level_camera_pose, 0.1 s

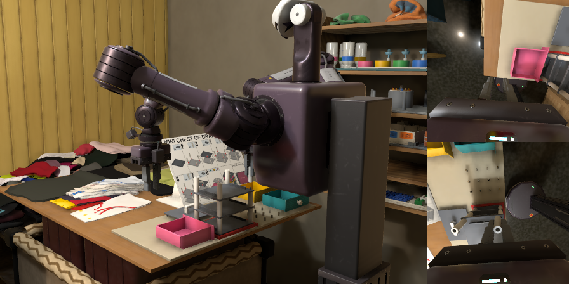R 129 357 1495, 1 100 0, 69 0 -72, 15. L -179 344 1260, 0 100 0, 72 0 70, 22. Base. Camera 554, 0 17 99, 100 0 0
R532589624501600500569500428015 L455586565500600500572500570022 B500500500

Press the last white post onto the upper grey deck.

R532590621500600500569500428000 L455586565500600500572500569022
